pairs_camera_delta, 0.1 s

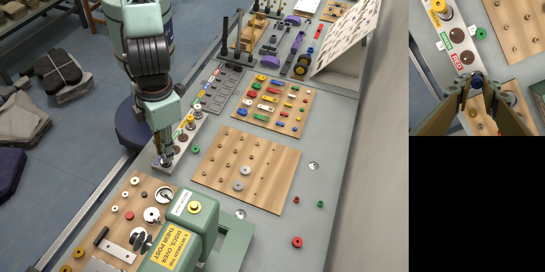R -118 46 916, 0 65 76, 53 64 -55, 25. Base. Camera 1590, 0 -65 -76

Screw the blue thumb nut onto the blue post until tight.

rotation rx=+0.0 ry=+13.0 rz=+15.2 grip=-5 | base forward=+0 left=+0 turn_left=+0.0
